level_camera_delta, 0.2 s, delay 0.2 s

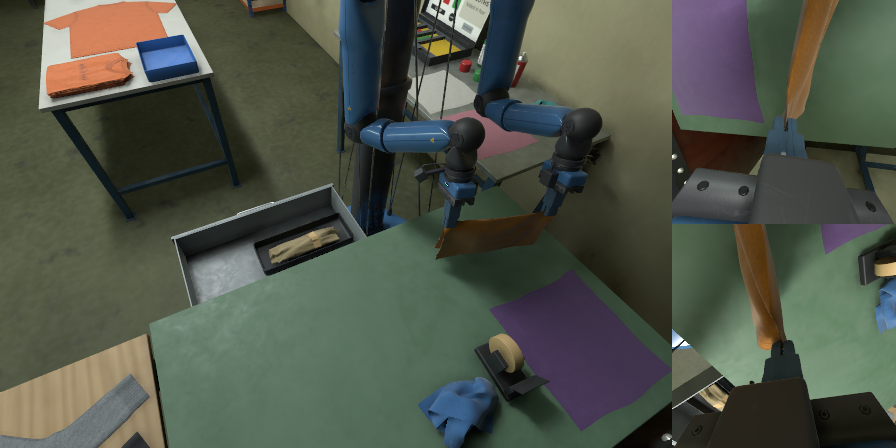R 297 674 552, 4 95 -29, 16 -30 -94, 2. L 566 675 596, 4 96 -29, -16 30 94, 3. Base. Camera 1007, 1 78 63, 100 -2 0

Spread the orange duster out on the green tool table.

R481503493499511500498 L482502465499512500502 B500500500
